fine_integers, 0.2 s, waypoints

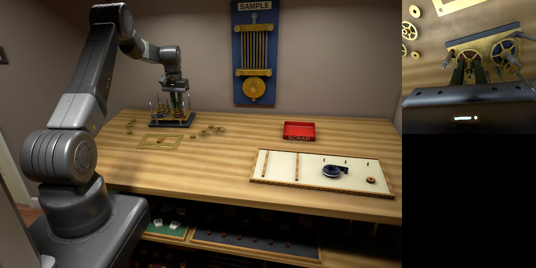R 752 -4 88, 0 0 -100, 10 99 0, 20. Base. Camera -379 -474 592, 84 28 -47, 27 -96 -8
75247,-449,8800,1603,31361,-27,2026,0,0,0

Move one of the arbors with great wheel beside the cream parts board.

75291,-450,8812,1602,31348,-23,26,-4,9,0
